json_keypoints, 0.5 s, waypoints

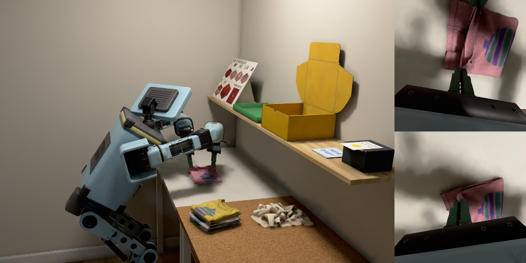R 539 56 869, -9 -12 -99, 1 -99 12, 4. L 400 59 868, 15 -12 -98, -2 -99 12, 4. Base. Camera -94 -2003 1636, 24 94 -25, 97 -25 1
{"right": {"points": [549.2, 71.1, 987.5, 538.8, 68.3, 867.4, 539.1, 44.4, 870.3]}, "left": {"points": [382.8, 72.8, 985.9, 400.2, 46.7, 869.4, 400.6, 70.6, 866.6]}, "base": [0.0, 0.0, 0.000]}

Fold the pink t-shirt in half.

{"right": {"points": [548.5, 82.9, 957.8, 538.3, 81.2, 837.6, 538.6, 55.1, 840.8]}, "left": {"points": [382.2, 87.7, 956.7, 399.6, 58.6, 840.8, 400.1, 84.1, 837.4]}, "base": [0.0, -0.6, 0.000]}
